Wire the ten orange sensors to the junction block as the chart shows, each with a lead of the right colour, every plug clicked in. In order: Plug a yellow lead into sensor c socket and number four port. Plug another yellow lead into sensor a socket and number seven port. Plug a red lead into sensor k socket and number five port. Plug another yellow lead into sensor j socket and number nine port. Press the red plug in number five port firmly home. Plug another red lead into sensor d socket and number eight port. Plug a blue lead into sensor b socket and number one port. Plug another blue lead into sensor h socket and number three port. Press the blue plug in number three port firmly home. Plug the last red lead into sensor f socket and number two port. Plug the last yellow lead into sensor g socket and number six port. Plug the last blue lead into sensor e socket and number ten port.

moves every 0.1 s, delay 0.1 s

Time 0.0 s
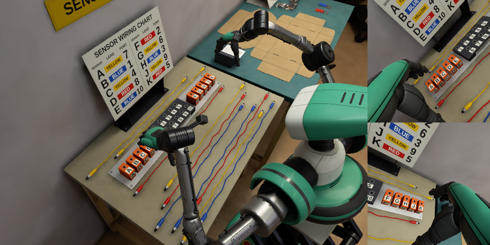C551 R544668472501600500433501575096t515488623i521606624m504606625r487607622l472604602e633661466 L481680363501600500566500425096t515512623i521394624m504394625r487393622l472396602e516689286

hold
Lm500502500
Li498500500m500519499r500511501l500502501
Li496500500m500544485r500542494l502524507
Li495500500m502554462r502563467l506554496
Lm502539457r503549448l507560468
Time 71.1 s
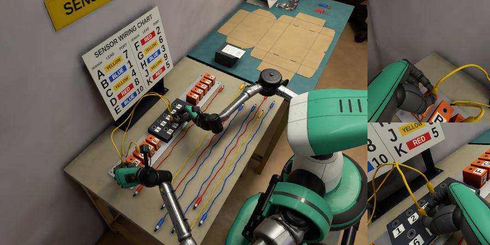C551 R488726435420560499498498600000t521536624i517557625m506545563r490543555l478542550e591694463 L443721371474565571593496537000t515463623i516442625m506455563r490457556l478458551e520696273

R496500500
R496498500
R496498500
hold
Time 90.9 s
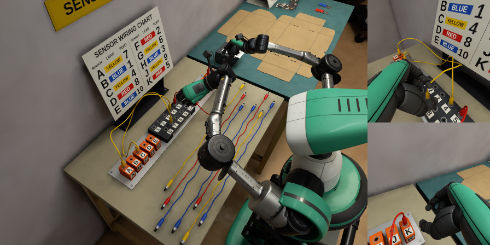C551 R549698510453588504484487598010t515529624i515565625m506543574r490540566l478539560e657685479 L497699439463586535581512557010t515471624i515436625m507456574r490460566l479461560e523668352

R509507496507493485500 L496507472483511498500e491491477
R508506496507493486500 L496505473483510499500e494490479
R509506495508492486500 L496505473483511499500e497486480
R509508496508492485500 L496507472482511498500e501481479
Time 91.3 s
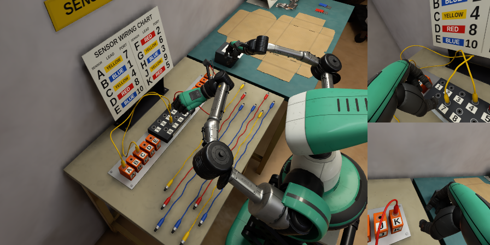C551 R553700509470595509471481594010t515529624i515565625m506543574r490540566l478539560e657686479 L495702427469593519589522540010t515471624i515436625m507456574r490460566l479461560e520664342

R509506496508493485500 L496505473483511498500e501482478
R508507495507493486500 L496506472483510498500e499489480
R509506495507493486500 L496507473483511498500e496495479
R509507496507492486500 L496507473483511498500
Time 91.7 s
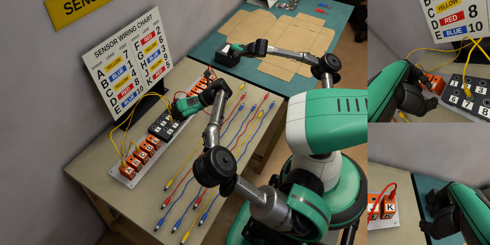C551 R558703508488598518457479588010t515529624i515565625m506543574r490540566l478539560e656685479 L494704415473596501594526520010t515471624i515436625m507456574r490460566l479461560e520659333

R508506496508492486500 L496506473483511498500
R509507495508493485500 L496507473483511499500
R509507495508493485500 L496507473483511499500
R509507495507493486500 L496508472483510498500
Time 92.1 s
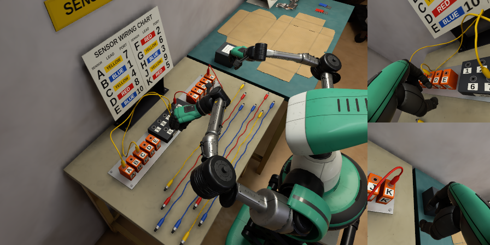C551 R562706506506596528444480580010t515529624i515565625m506543574r490540566l478539560e656685479 L492707403473595482596527498010t515471624i515436625m507456574r490460566l479461560e518658325

R509508495507492486500 L497507473483510498500
R509508495507492486500 L497507473483511498500e500497481
R509508495508493486500 L497507473483511499500
R510507496508493486500 L497507472483511499500
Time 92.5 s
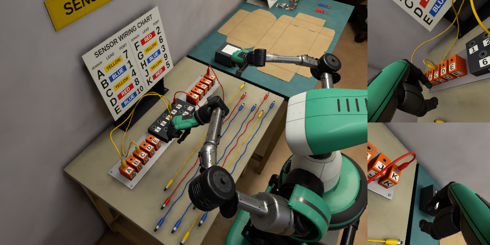C551 R566709505521590539432484571010t515529624i515565625m506543574r490540566l478539560e656685479 L491710392472589465595521477010t515471624i515436625m507456574r490460566l479461560e518658317

R509509495507493485500 L497509472483511498500
R510514495507493486500 L497514471483511498500
R510520495507493487500 L497520470484510498500
R510528495506494489500 L497527470486509499500
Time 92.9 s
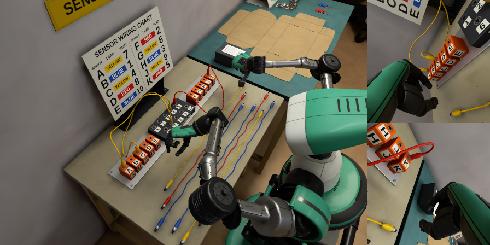C551 R570713503533579551423491563010t515529624i515565625m506543574r490540566l478539560e657687479 L489715379467580449590511459010t515471624i515436625m507456574r490460566l479461560e517660309

R510531496505495490500 L497531472488508499500
R508530497504496492500 L497531476490506499500
R507526498503497494500 L497527481492504499500
R505521498502498496500 L498521486494503500500
